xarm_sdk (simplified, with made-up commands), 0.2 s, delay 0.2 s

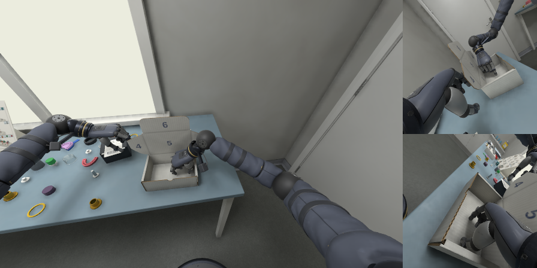R 495 40 18, 8 0 -100, 2 100 0, 31, tips 14 16 125, 15 79 126, 6 44 74, -10 40 66, -21 39 59. L 565 266 139, 4 -43 -90, -8 90 -44, 31, tips 15 -15 124, 15 -78 125, 6 -44 75, -10 -41 66, -21 -40 59. Base. Camera 131 -11 550, 76 -8 -65, -10 -99 0
right.set_servo_cartesian([494.7, 40.3, 17.8, -180.0, 4.5, 179.1])
right.set_gripper_position(273)
right.move_thumb(14.3, 15.7, 124.7)
right.move_index(15.3, 79.3, 125.5)
right.move_middle(5.8, 43.6, 74.3)
right.move_ring(-10.0, 39.9, 66.5)
right.move_little(-21.3, 39.1, 59.5)
left.set_servo_cartesian([564.9, 266.4, 139.2, -154.1, 0.0, -175.2])
left.set_gripper_position(277)
left.move_thumb(15.0, -14.8, 124.3)
left.move_index(15.2, -78.4, 125.1)
left.move_middle(5.8, -43.9, 74.7)
left.move_ring(-10.3, -40.6, 66.2)
left.move_little(-21.4, -39.5, 59.1)
base.move(0.0, 0.0, 0.0)

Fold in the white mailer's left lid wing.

right.set_servo_cartesian([495.8, 39.8, 1.5, -178.5, 3.8, 179.2])
right.set_gripper_position(335)
right.move_thumb(14.7, 16.6, 124.6)
right.move_index(14.0, 88.2, 125.8)
right.move_middle(5.8, 43.6, 74.7)
right.move_ring(-10.1, 40.8, 66.5)
right.move_little(-20.5, 39.1, 59.5)
left.set_servo_cartesian([509.3, 231.9, 132.4, -154.3, -0.1, -175.0])
left.set_gripper_position(274)
left.move_thumb(15.1, -14.6, 124.3)
left.move_index(15.3, -78.5, 125.1)
left.move_middle(5.8, -43.2, 75.6)
left.move_ring(-10.3, -40.6, 65.8)
left.move_little(-21.1, -39.6, 59.1)
